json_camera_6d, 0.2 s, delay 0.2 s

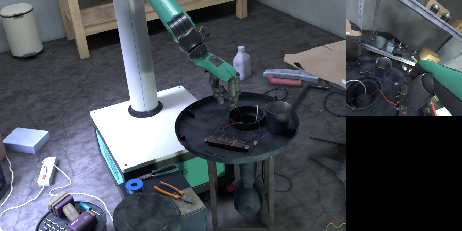R 168 -48 1459, 14 83 54, 75 27 -61, 7, tips 21 39 153, 24 78 155, 9 54 93. Camera 1303, -11 -86 -51
{"arm": {"position": [0.168, -0.048, 1.459], "rotation": [0.649, -0.491, 0.581, 0.747, 0.266, -0.609], "gripper": 0.007, "thumb": [0.021, 0.039, 0.153], "index": [0.024, 0.078, 0.155], "middle": [0.009, 0.054, 0.093]}}

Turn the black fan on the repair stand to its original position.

{"arm": {"position": [0.133, -0.051, 1.489], "rotation": [0.573, -0.499, 0.650, 0.818, 0.296, -0.493], "gripper": 0.011, "thumb": [0.021, 0.036, 0.153], "index": [0.023, 0.081, 0.155], "middle": [0.009, 0.054, 0.092]}}
